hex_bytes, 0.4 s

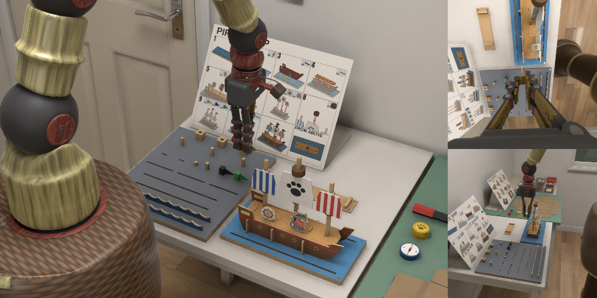R 33 1004 1395, -2 100 1, -51 0 -86, 13. Base. Camera 1207, -1 59 81, 100 2 0

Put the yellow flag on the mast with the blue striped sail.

AF799460F812819801EE1800800800
